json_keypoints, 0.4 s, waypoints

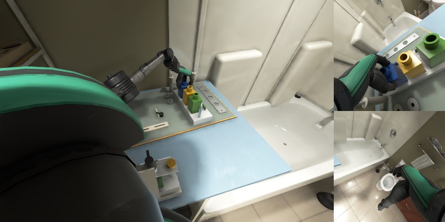R 423 -420 512, 0 0 -100, 100 0 0, 96, tips 15 -12 123, 21 106 124, 4 106 125, -13 107 122, -28 104 102. L 579 523 113, 1 0 -100, -93 37 -1, 46, tips 15 -16 124, 24 -77 126, 7 -77 125, -11 -43 56, -22 -42 51. Base. Head 50 42. Camera 68 64 557, 46 56 -69, 76 -65 -2
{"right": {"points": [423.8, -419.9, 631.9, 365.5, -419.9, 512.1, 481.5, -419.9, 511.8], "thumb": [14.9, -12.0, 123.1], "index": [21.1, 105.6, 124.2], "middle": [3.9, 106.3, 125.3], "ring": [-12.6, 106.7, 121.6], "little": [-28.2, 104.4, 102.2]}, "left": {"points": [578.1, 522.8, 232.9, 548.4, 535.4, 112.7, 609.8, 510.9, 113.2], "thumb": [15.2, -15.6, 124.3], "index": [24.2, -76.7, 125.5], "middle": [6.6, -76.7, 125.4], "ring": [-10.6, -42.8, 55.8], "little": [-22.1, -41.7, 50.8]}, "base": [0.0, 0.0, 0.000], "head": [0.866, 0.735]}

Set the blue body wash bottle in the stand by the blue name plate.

{"right": {"points": [423.5, -420.1, 632.0, 365.2, -420.1, 512.1, 481.2, -420.0, 511.8]}, "left": {"points": [577.6, 522.0, 232.5, 547.2, 535.0, 112.2, 610.2, 509.9, 112.7], "thumb": [15.1, -14.3, 124.3], "index": [24.1, -77.9, 125.5], "middle": [6.3, -77.9, 125.5], "ring": [-10.8, -43.0, 55.6], "little": [-21.6, -41.7, 50.7]}, "base": [0.0, -0.2, 0.000], "head": [0.864, 0.733]}
